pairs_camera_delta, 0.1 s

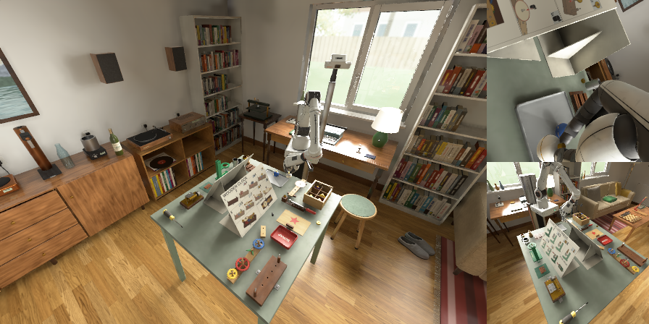R 357 76 1585, 4 55 84, -98 -12 13, 0, tips 21 51 177, 23 80 179, 9 62 97, -14 57 87, -31 57 79. Base. Camera 1064, -1 -83 -56

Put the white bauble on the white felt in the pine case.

position x=+26 y=+5 z=-34 rotation rx=+0.5 ry=-1.5 rz=-1.3 thumb thumb_x=+1 thumb_y=+5 thumb_z=-1 index index_x=+1 index_y=-5 index_z=-1 middle middle_x=+0 middle_y=+0 middle_z=+0 ring ring_x=+0 ring_y=+0 ring_z=+0 little little_x=+0 little_y=+0 little_z=+0 | base forward=+0 left=+0 turn_left=+0.0
